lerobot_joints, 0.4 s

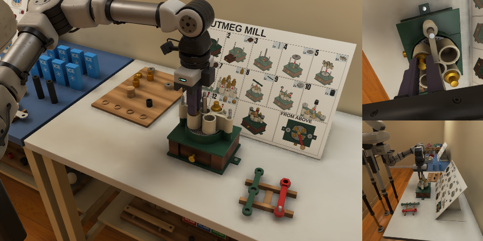R joints -10 108 81 105 71 93 3, 572 -332 148, 0 0 -100, 99 -17 0, 12. Torso joints 605. Base. Camera -114 -543 645, 75 27 -60, 33 -95 -1
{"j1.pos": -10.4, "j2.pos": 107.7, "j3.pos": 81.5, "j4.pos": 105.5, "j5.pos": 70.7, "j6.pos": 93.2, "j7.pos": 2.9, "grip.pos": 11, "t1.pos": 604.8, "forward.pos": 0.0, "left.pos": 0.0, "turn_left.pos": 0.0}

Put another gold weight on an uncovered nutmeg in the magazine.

{"j1.pos": -10.5, "j2.pos": 107.7, "j3.pos": 81.5, "j4.pos": 105.6, "j5.pos": 70.8, "j6.pos": 93.1, "j7.pos": 2.9, "grip.pos": 26, "t1.pos": 604.7, "forward.pos": 0.0, "left.pos": 0.0, "turn_left.pos": 0.0}
